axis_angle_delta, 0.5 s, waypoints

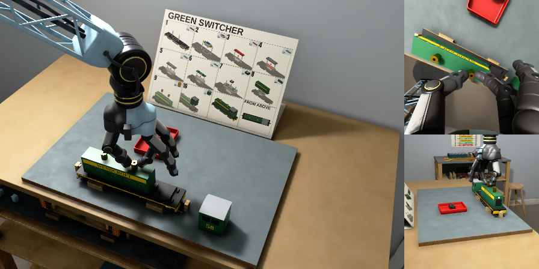R 479 -507 131, 0 0 -100, 0 -100 0, 10, tips 0 -18 175, 30 95 176, 0 15 178, -30 94 176. Camera -246 -617 857, 75 -5 -66, -2 -100 5

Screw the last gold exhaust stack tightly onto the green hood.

position: 0.0 0.0 0.0; rotation: 0.00 0.01 -1.00 56.2; gripper: 0.0; thumb: 0.0 0.6 -0.3; index: 0.0 -0.1 0.0; middle: 0.0 -1.2 -0.4; ring: 0.0 0.1 0.0
